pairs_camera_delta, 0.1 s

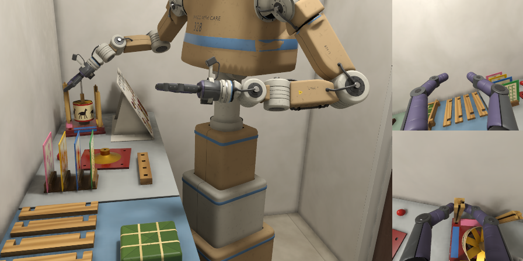R -574 -186 1559, -73 68 -5, -35 -31 88, 11, tips 0 -12 145, 0 15 146. L -87 -110 893, -99 -5 -16, -15 -8 99, 36, tips 0 26 145, 0 -26 147. Base. Camera 1341, 2 -95 -32

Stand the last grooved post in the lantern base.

R: position x=-1 y=+11 z=+5 rotation rx=+0.1 ry=+0.5 rz=+0.3 grip=-11 thumb thumb_x=+0 thumb_y=+28 thumb_z=-17 index index_x=+0 index_y=-41 index_z=-27 | L: position x=+0 y=+0 z=+0 rotation rx=+0.1 ry=+0.0 rz=+0.1 thumb thumb_x=+0 thumb_y=+0 thumb_z=+0 index index_x=+0 index_y=+0 index_z=+0 | base forward=+0 left=+0 turn_left=+0.0
